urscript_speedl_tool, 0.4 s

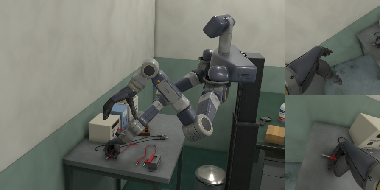R -161 879 1496, -22 94 -26, -76 0 65, 2, tips 18 34 105, 19 57 107, 6 44 71, -10 40 63, -21 40 57. L -77 491 1168, 0 100 0, 99 0 -12, 96, tips 15 12 123, 21 -106 124, 4 -106 125, -13 -107 122, -28 -104 102. Base. Camera 874, 1 32 95, 100 -2 0

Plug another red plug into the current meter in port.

speedl(in_tool([-0.019, 0.011, -0.069, -0.03, 0.00, 0.14]), a=5) # right
rq_move(255) # right
set_thumb([-0.003, -0.012, 0.006]) # right
set_index([-0.002, 0.007, 0.008]) # right
set_middle([0.000, 0.000, -0.013]) # right
set_ring([0.000, 0.001, -0.011]) # right
set_little([0.000, 0.003, -0.005]) # right
speedl(in_tool([0.000, -0.001, 0.000, 0.00, 0.00, 0.00]), a=5) # left
rq_move(0) # left
set_thumb([0.000, 0.000, 0.000]) # left
set_index([0.000, 0.000, 0.000]) # left
set_middle([0.000, 0.000, 0.000]) # left
set_ring([0.000, 0.000, 0.000]) # left
set_little([0.000, 0.000, 0.000]) # left
set_base([0.000, 0.000, 0.000])
